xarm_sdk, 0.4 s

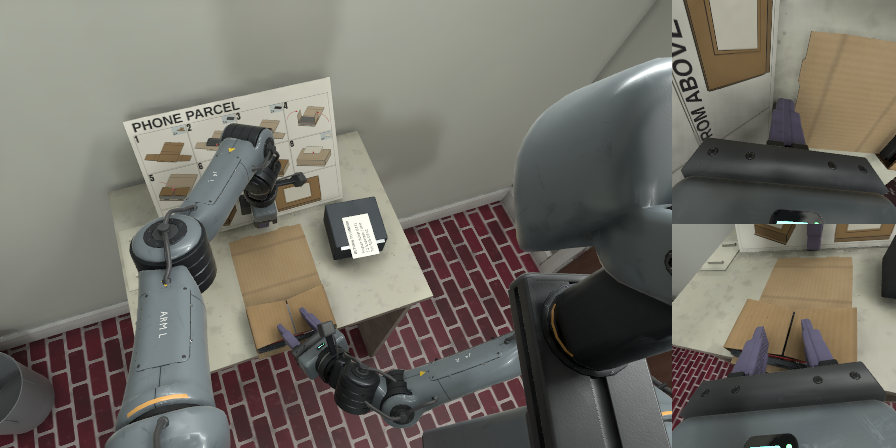R 354 164 848, 67 55 -49, 64 -77 0, 46. L 594 247 828, -1 3 -100, -96 -28 0, 0. Base. Camera 94 154 1826, 45 -7 -89, 0 -100 8
right.set_servo_cartesian([353.7, 163.6, 848.0, -179.6, -60.3, 39.1])
right.set_gripper_position(414)
left.set_servo_cartesian([594.0, 247.4, 827.7, 179.9, 1.7, -73.9])
left.set_gripper_position(0)
base.move(0.0, 0.0, 0.0)

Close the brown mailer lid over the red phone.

right.set_servo_cartesian([352.9, 161.8, 843.6, -179.9, -59.7, 39.3])
right.set_gripper_position(416)
left.set_servo_cartesian([592.7, 246.4, 824.7, 179.9, 1.9, -73.8])
base.move(-0.1, 0.0, 0.0)
